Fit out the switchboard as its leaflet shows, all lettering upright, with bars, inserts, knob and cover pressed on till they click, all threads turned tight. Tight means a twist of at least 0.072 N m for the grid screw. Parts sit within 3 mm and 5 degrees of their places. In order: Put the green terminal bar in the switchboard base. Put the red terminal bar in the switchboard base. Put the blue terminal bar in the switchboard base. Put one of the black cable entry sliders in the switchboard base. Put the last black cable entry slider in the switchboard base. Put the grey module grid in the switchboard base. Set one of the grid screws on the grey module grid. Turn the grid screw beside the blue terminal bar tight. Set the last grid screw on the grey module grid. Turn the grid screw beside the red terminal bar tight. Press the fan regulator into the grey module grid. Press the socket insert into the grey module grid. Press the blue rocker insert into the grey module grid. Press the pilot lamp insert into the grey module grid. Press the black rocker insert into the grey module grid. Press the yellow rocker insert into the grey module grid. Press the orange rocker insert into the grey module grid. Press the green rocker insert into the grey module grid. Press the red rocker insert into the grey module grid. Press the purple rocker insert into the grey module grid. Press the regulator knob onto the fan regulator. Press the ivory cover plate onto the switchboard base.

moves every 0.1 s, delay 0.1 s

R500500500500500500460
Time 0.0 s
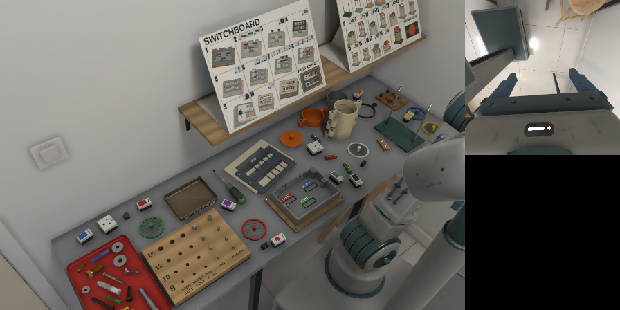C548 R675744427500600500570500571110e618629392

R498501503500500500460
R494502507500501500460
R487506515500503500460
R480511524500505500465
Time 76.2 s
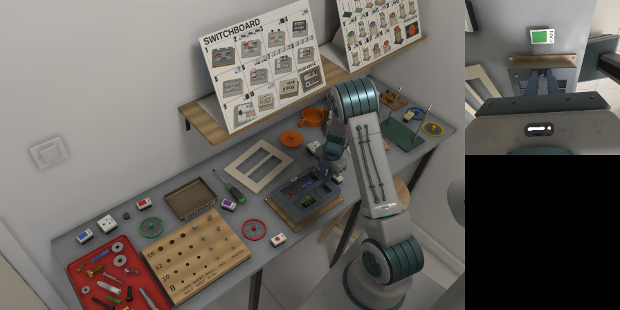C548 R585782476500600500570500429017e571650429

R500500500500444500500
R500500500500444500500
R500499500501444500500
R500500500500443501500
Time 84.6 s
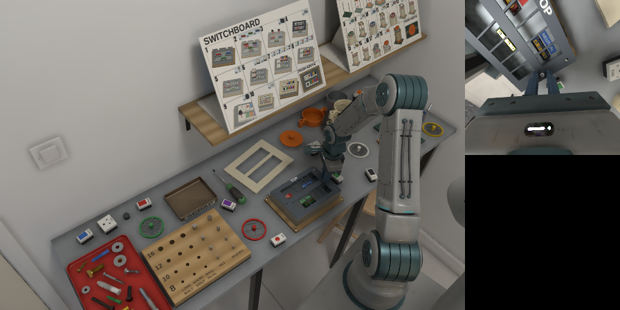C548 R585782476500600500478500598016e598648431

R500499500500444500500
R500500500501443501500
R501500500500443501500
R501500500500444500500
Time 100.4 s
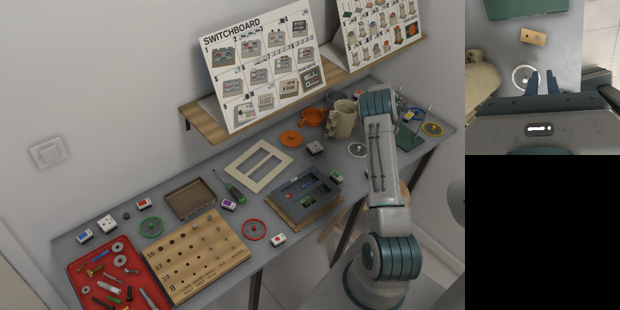C548 R647780520514599510555500417016e596674450

R534514526502497497500
R520516516
R510514508
R502509502
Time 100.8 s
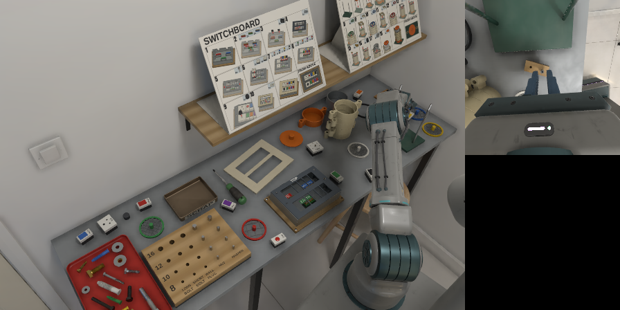C548 R659786529517598511558499419016e607688455

hold
hold
hold
hold
R500503500
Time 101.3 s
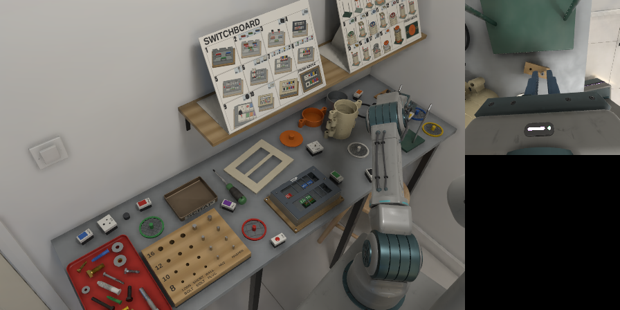C548 R659787529517598512558500419016e608690455

R499507500
R499510500
R499510500
R500506500
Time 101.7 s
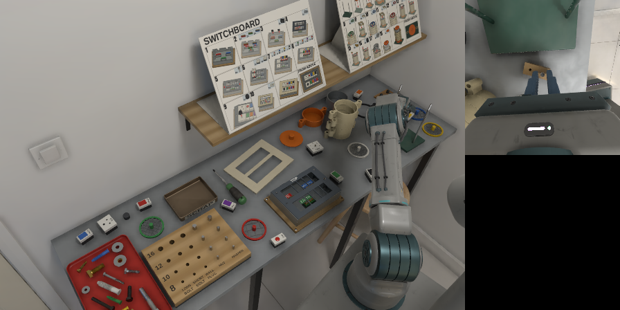C548 R659790529517598512558500419016e608692456

hold
hold
R500500500500500500483
hold
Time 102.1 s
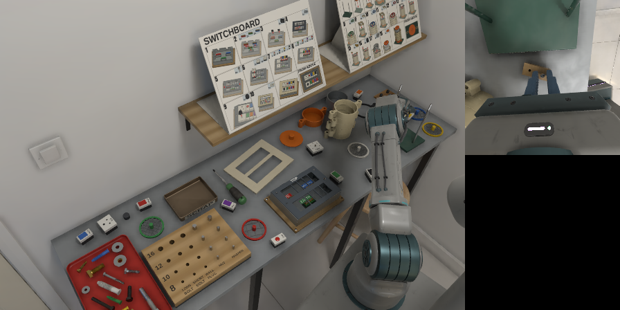C548 R659791529517598512558500419016e608693456

hold
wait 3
R500493500
R499484499500499500500
R494473496500498500500
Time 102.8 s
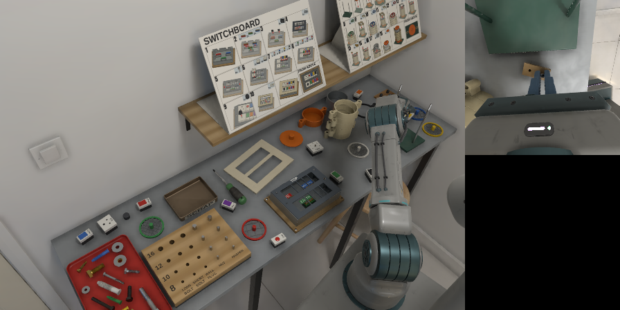C548 R659791529517598512558500419008e608692456

R487467491500495500500
R473468483499490500500
R460473474498485501500
R450481467497482501500
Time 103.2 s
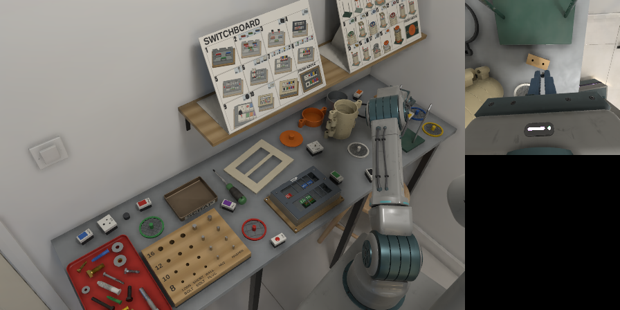C548 R654779526516598513564500423008e604680452

R446487463498481501500
R444493462498480500500
R444495462498479500500
R444496462498480501500
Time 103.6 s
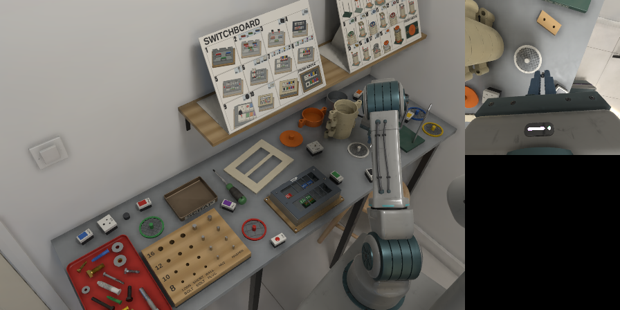C548 R633773512511598514582499443008e594661442

R444497461499480501500
R444498461499480501500
R445498461499480500500
R445499461499481500500
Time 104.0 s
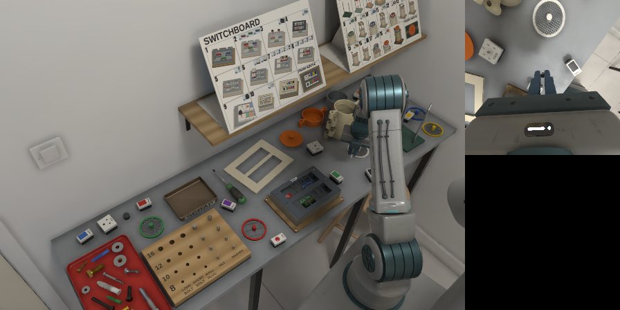C548 R610772497506599516595499468008e587649432

R445499460500481501500
R445499460500480501500
R447499459500480501500
R447500459500481500500
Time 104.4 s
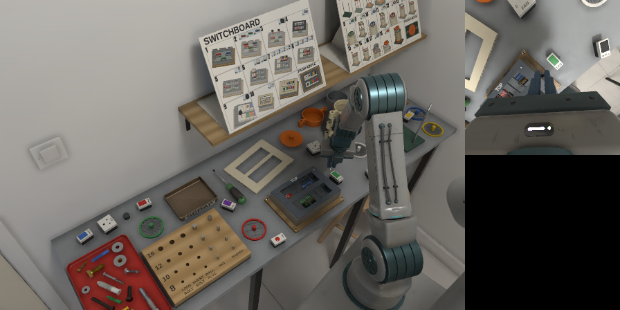C548 R588771482501599517600500495008e581641422

R447500458501481501500
R446501458501481501500
R449502458501481501500
R453504460501483500500
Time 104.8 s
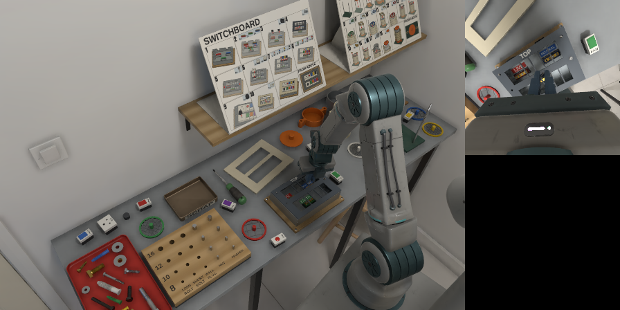C548 R566772465496598518598500522008e575637413

R459506464502485500500
R471508475501490501500
R484509486501494501500
R494506495
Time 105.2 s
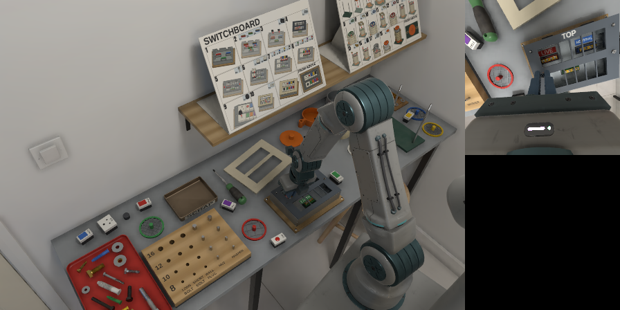C548 R550773452493598519591499540008e567636408

R498503498500499500500
hold
hold
hold
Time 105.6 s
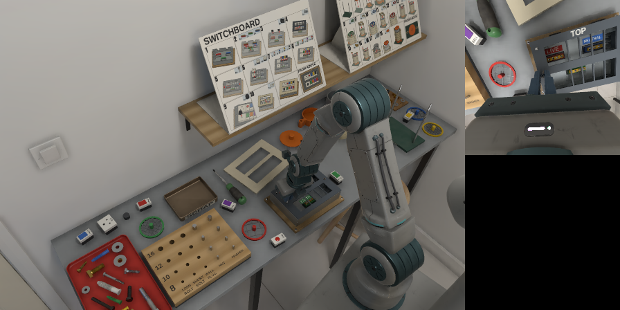C548 R547776450492598519590500544008e566637409

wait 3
R501500500
R501501500
R501502500
R500503500
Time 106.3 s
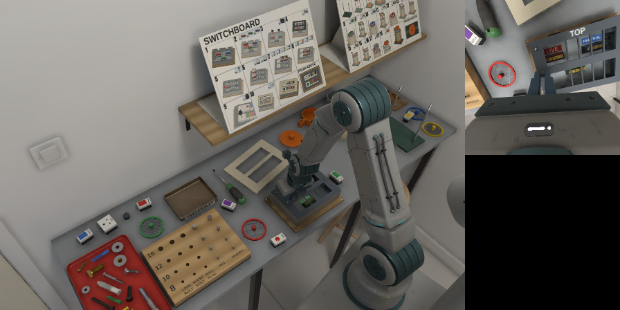C548 R548776450492598519590500543008e566637409

R500504500
R500505500
R500505500
R500505500
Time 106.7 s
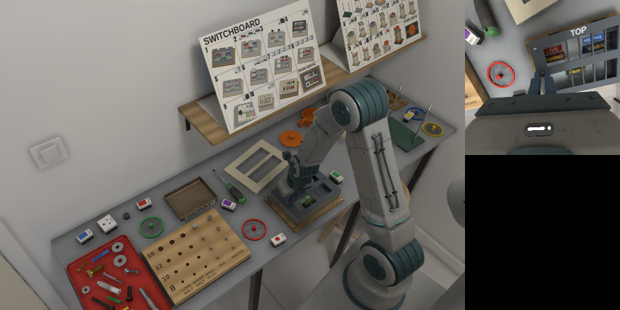C548 R548777450492598518590500543008e566638410

R500505500
R500500500
hold
hold
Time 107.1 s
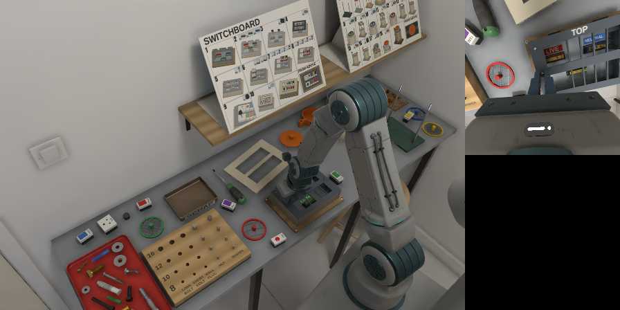C548 R548778450491598519590500543008e566638411

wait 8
R500500499
R499500499
hold
R499500499
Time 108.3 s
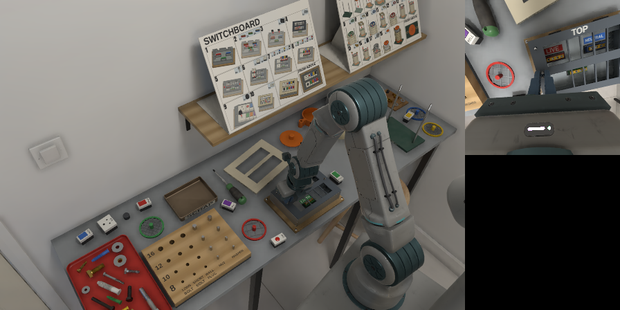C548 R548778450492598519590500543008e566638411

R499502500
R500504500
R500500500
hold
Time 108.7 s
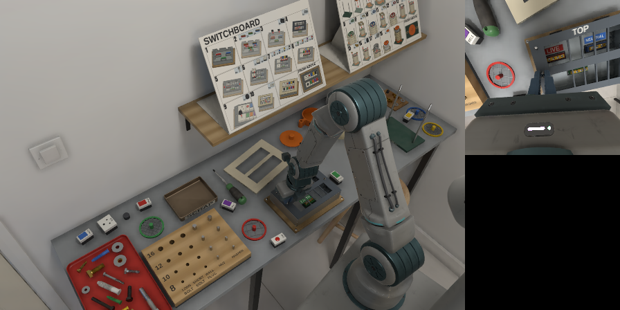C548 R547778450492598519590500543008e565638411

hold
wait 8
R500500501
R501500502
R501500503500500501500
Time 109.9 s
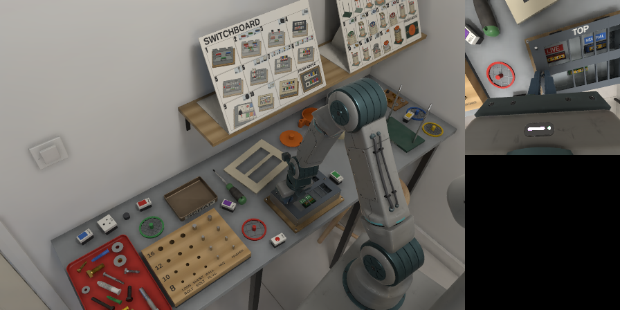C548 R547778450492598519590500543008e565638411

hold
R500500501
R499500500
R499500499
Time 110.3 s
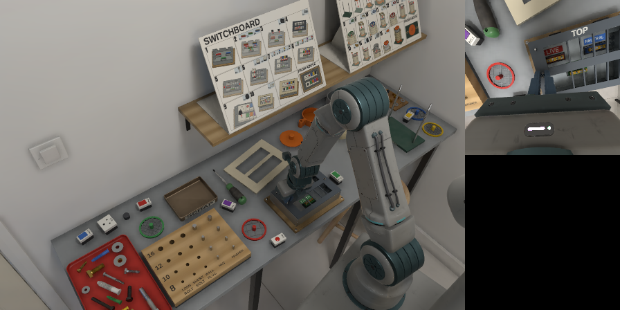C548 R548778450491598518590500543008e567638412

hold
R500500499
R500500499
R501500499
R501500499
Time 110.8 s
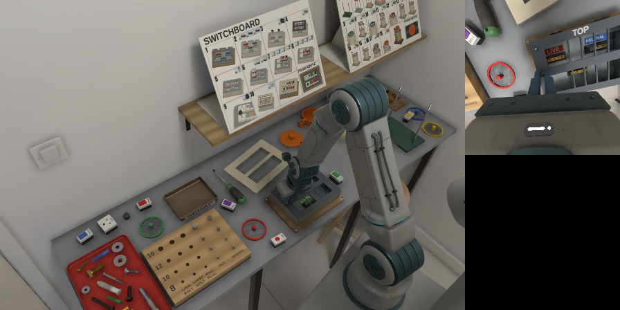C548 R547778450491598518590500543008e566638411

hold
R502500500
hold
R502500501
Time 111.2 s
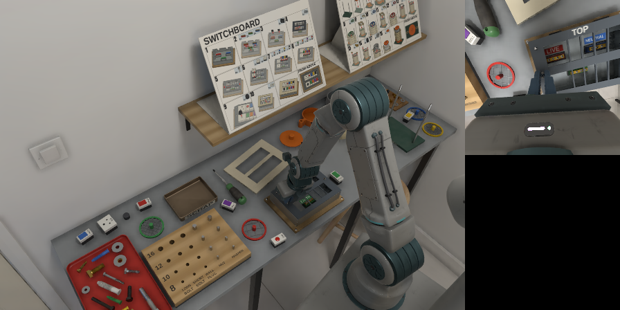C548 R548778450491598519590500543008e567638412

hold
R500500502
R499501502
R499504501
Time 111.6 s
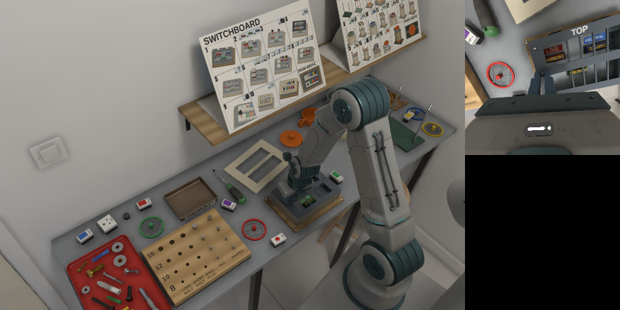C548 R548778450490598518590501544008e567638412

R500500500500500500500
hold
hold
hold
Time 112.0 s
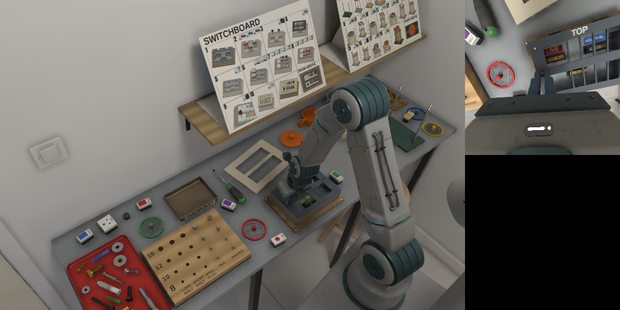C548 R548778450490598518590501544008e567638412

hold
hold
R500500501
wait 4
R500500501501500499500
R498500502
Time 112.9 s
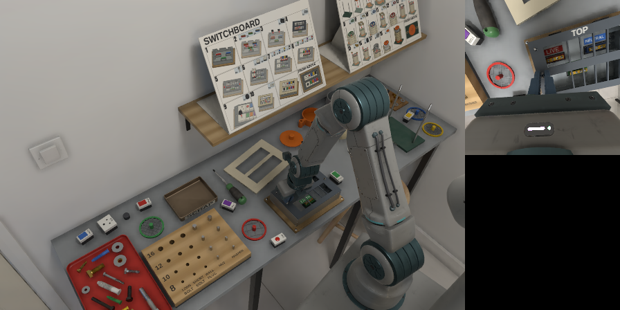C548 R548778450490598518590501544008e567638412

R497501503
R498501501500500499500
hold
R499500500
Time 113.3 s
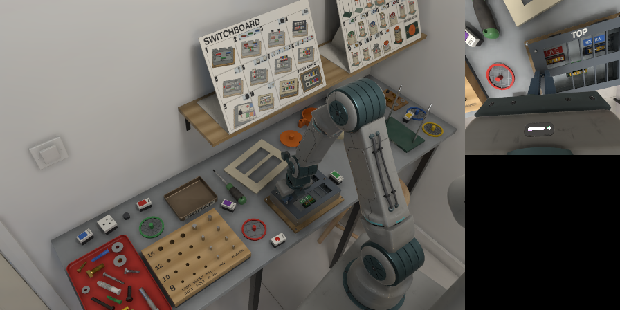C548 R547778451492598519590499543008e565639411

hold
hold
hold
hold
hold
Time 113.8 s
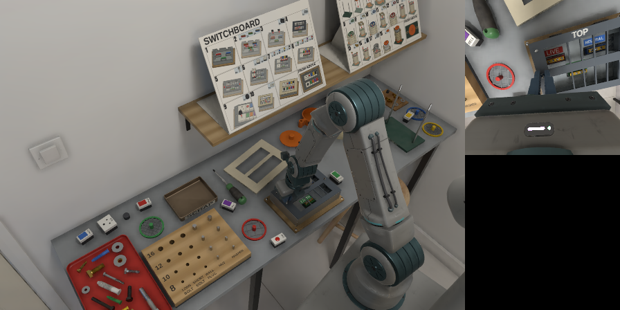C548 R547778451492598518590499544008e565639411

R499500500
hold
hold
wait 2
R500500500500500501500
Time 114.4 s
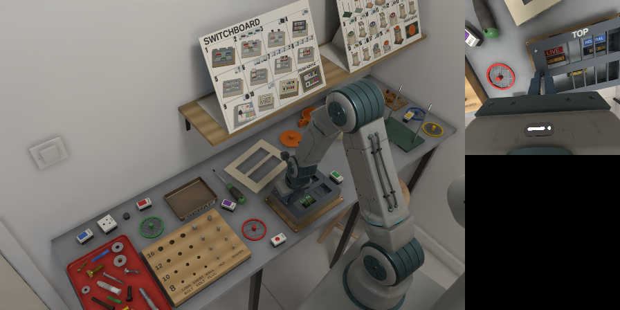C548 R547778451492598519590499543008e564639411

R500499500500500502500
R501497501499500502500
R500495500
R500496500
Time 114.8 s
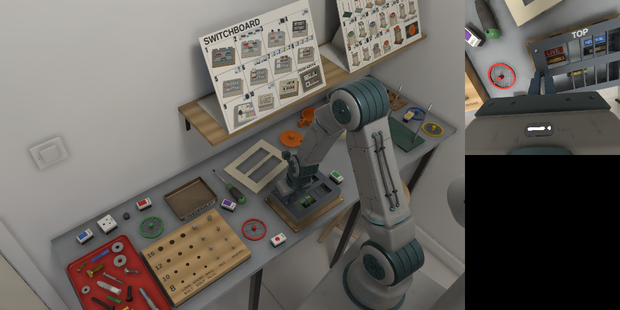C548 R547777451490598518590501543008e567638411

hold
hold
R500502500
R500504500
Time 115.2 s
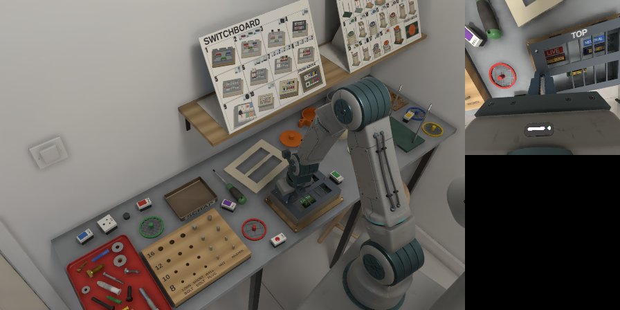C548 R547777451490598518590501544008e567638411

R500505500
R500505500
R500506500
R500506500
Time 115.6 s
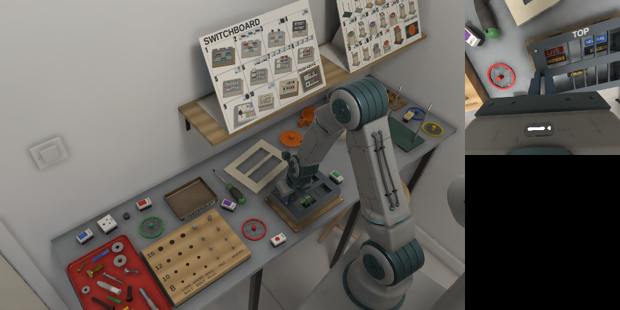C548 R547779451490598518590501544008e567639412

R500506501
R500505501
R499505501
R500500500
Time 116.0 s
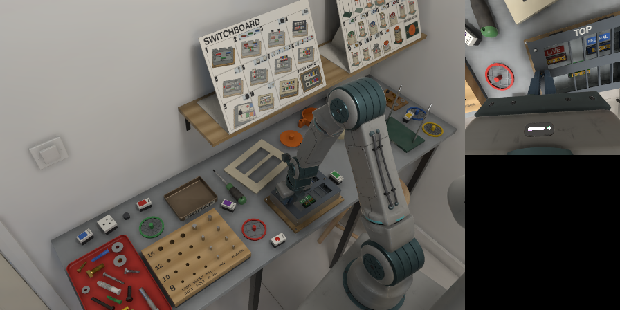C548 R547781451490598517590501544008e566640414

R499499501
R500498501
hold
hold
hold
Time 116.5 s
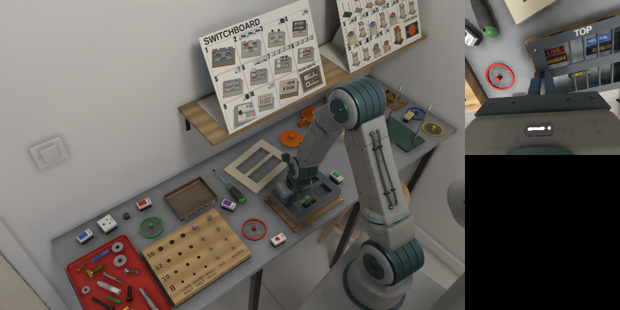C548 R547781451490598517590501544008e566640414

R500500501
hold
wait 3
R500500502
R501500504
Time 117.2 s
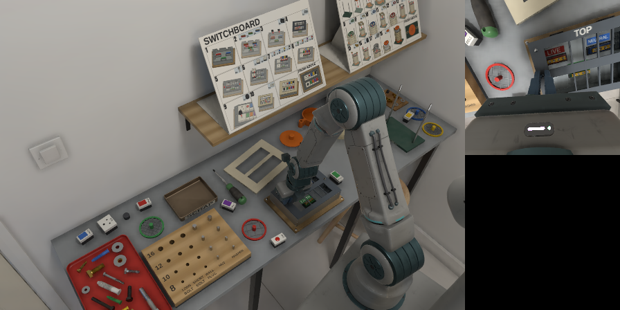C548 R547781451490598517590501544008e566640414

R501501505501500501500
R500501504
R499500501500500500500
hold
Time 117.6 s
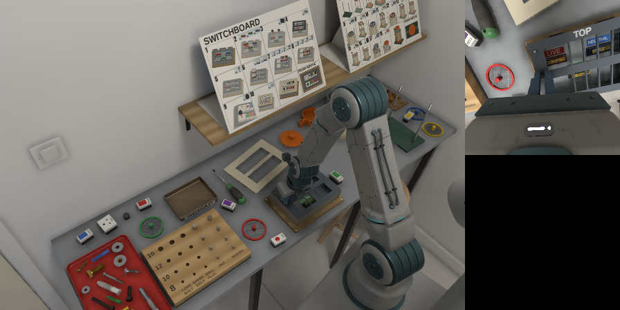C548 R547781451489598517590502544008e568640415

hold
R499500500501500500500
hold
hold
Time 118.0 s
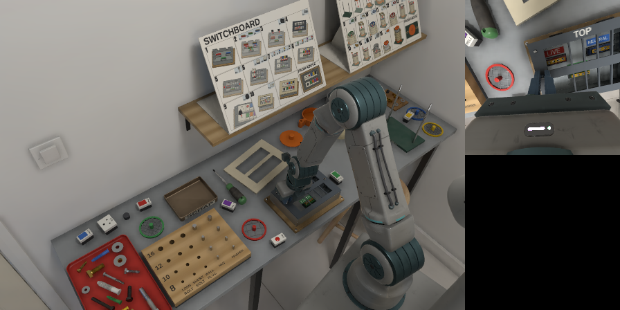C548 R547781451490598517590501544008e567640415

R499500502
hold
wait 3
R499501501
R501501500
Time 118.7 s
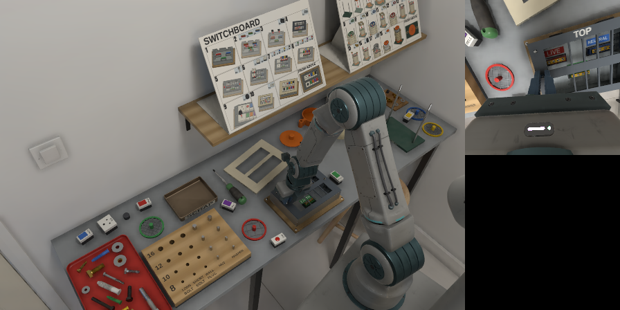C548 R547781451490598517590501544008e567640415

R502501499501501500500
R502501500
R502501501500500500500
hold
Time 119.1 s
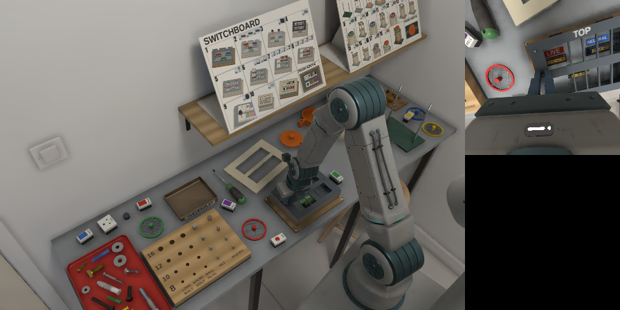C548 R547781451490598518590501543008e567640415

R501500501
hold
hold
hold
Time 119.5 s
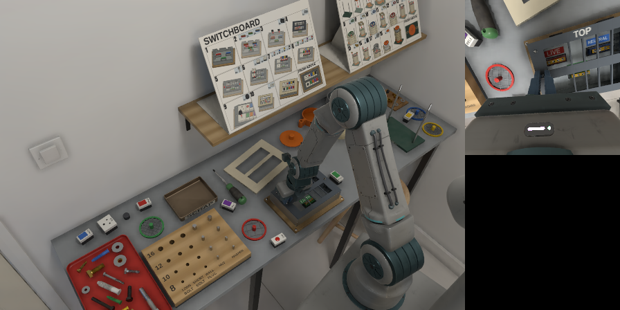C548 R547781451490598518590502543008e567640415

hold
hold
R502501502
hold
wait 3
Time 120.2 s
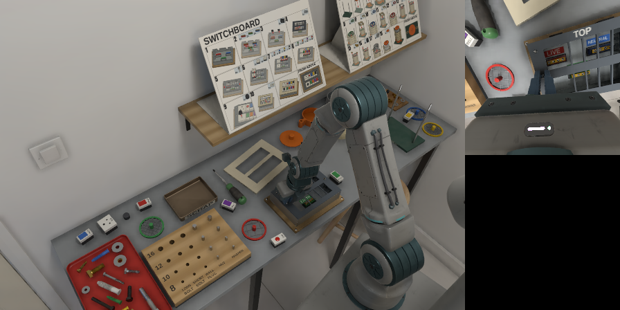C548 R547781451489598518590502544008e568640415

R502499502
R502497501
R500500500500500500500
R501501501
R501502501500500499500
hold
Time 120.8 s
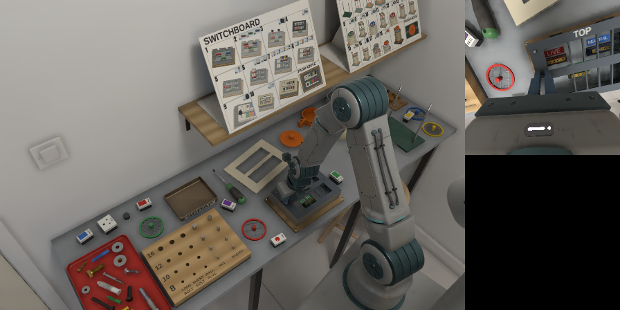C548 R547781451489598517590502543008e568640415

hold
hold
R502500501
hold
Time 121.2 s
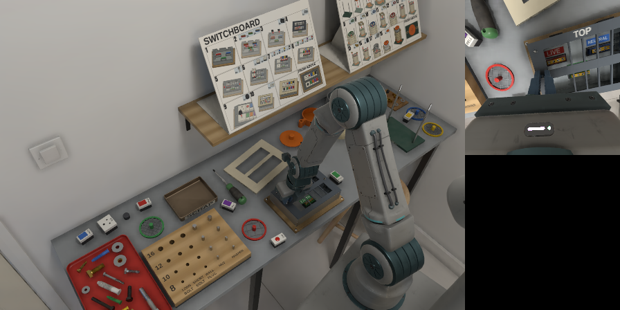C548 R547781451490598517590502543008e567640415

R502501500
R502502500
R502504500
R502505500
R502506501
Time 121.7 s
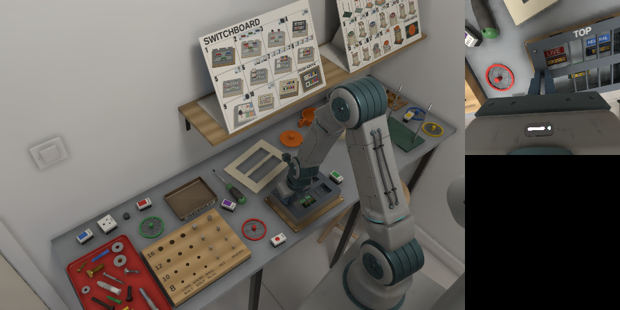C548 R547781451489598518590502544008e567640415

R501505501
R501500501
hold
hold
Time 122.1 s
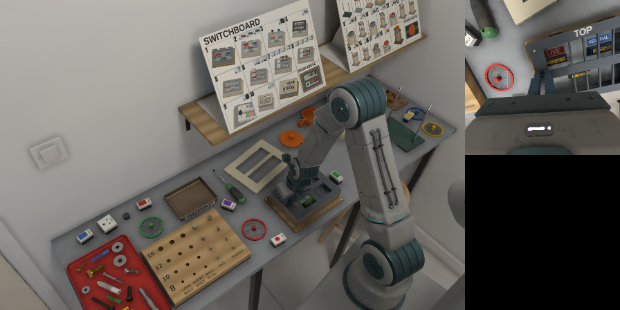C548 R547781451490598518590502544008e567641416

hold
hold
hold
R501500501501500499510
R501500501501500499509
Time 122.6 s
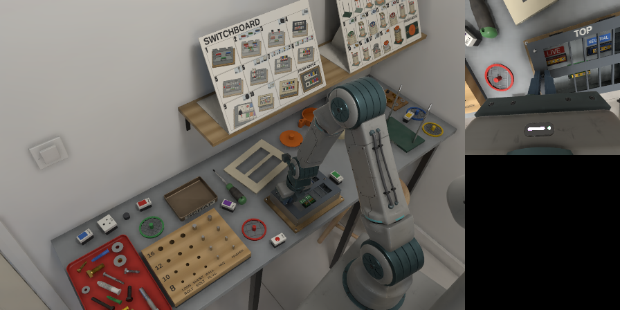C548 R547781451490598517590502544008e567641416

hold
hold
hold
hold
R501499499498500499500
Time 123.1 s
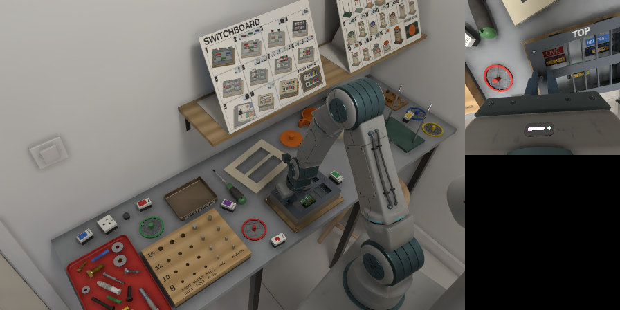C548 R548781451491598518590501543017e566641415

R501498499497500498500
R500498499494500496500
R500500497489500494500
R501502497488500493500
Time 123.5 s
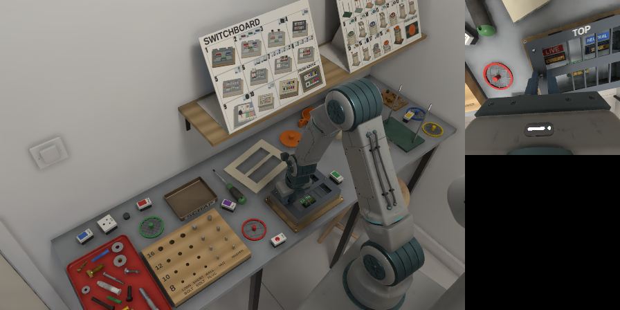C548 R548781451494599512590500543017e565640414

R501503498491500494500
R501503498495500497500
hold
hold
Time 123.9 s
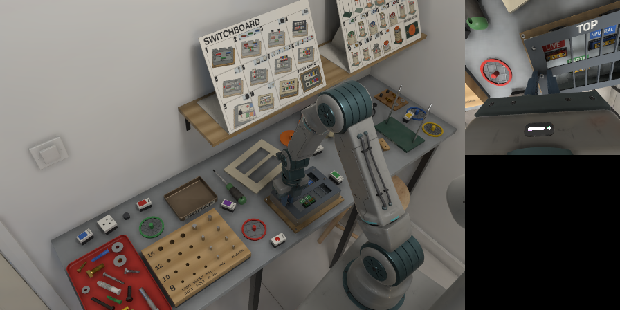C548 R548782450501600501590499543017e560643415

hold
hold
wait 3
R499499500
R499499499
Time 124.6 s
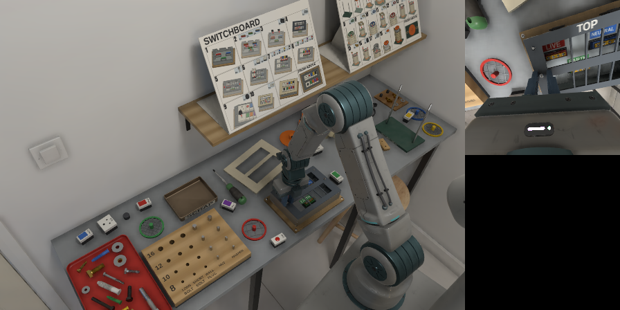C548 R548782450500600501590499543017e560643415

R499499499
hold
hold
R500500500500500500483
hold
